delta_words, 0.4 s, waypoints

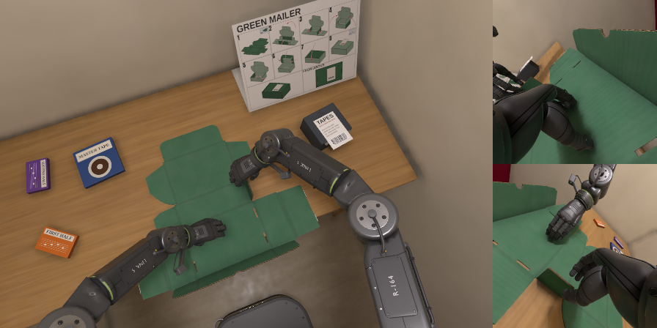R -4 907 271, 3 100 1, -93 3 -37, 24, tips 13 21 105, 17 57 105, 3 58 105, -11 58 102, -24 60 92. L -115 974 108, 0 100 0, -92 0 -39, 65, tips 13 -2 105, 18 -79 106, 3 -81 105, -11 -81 102, -23 -81 90. Base. Camera 1788, 0 94 34, 100 0 0

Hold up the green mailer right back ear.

R left 2 down 24 tipaway 0 close 15t500508500i500492500m500492500r500490500l501491500 L down 9 near 2 tipnear 1 tipleft 1 open 2t500502500i500499500m500501501r500499500l500499500 B499499500
